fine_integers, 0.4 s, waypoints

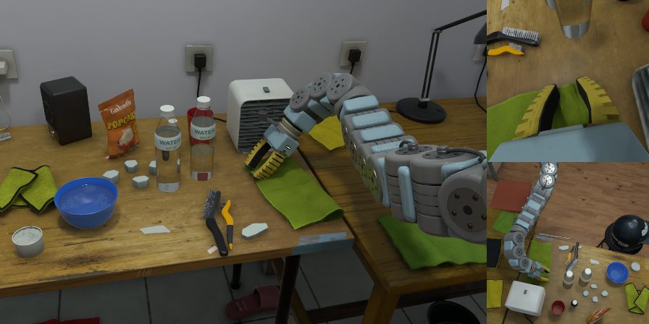R 770 70 766, -1 61 -79, 100 1 0, 34. Base. Camera -135 515 1471, 75 -34 -56, -37 -93 7
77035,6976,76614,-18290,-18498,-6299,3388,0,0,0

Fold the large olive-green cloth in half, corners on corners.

75479,7004,76539,-18310,-18446,-6266,1513,3,-1,-5
